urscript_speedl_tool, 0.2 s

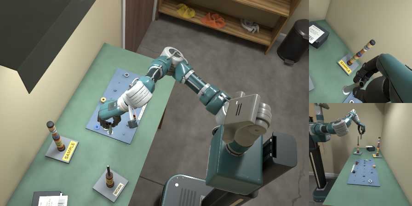R -77 1009 505, 1 100 -2, -100 1 -2, 7, tips 15 36 124, 24 57 125, 6 58 125, -10 43 56, -22 42 51. Camera 1332, 8 85 52, 100 -10 0

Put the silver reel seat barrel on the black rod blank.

speedl(in_tool([0.222, 0.004, -0.079, 0.01, -0.01, -0.17]), a=5)
rq_move(255)
set_thumb([0.000, 0.000, 0.000])
set_index([0.000, 0.000, 0.000])
set_middle([0.000, 0.000, 0.000])
set_ring([0.000, 0.000, 0.000])
set_little([0.000, 0.000, 0.000])
